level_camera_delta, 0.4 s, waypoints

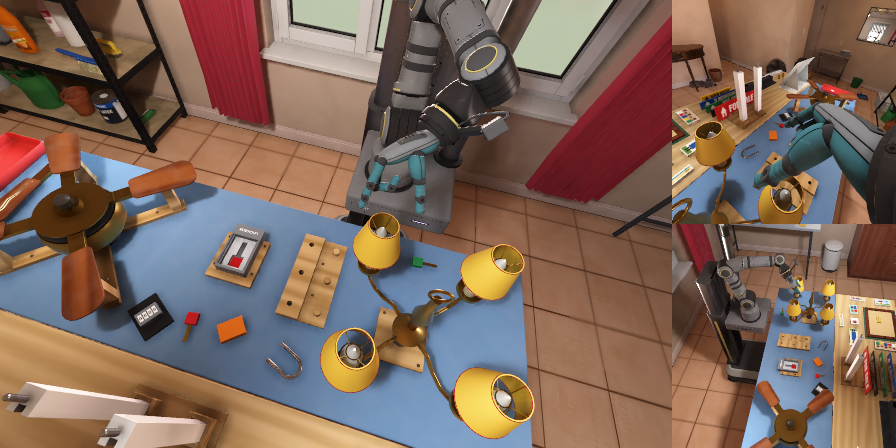R 107 369 283, -5 81 -59, -100 0 7, 53, tips 13 -6 105, 13 84 105, 6 36 62. Base. Camera 1511, 5 83 55, 100 -6 0

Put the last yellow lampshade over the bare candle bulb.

done
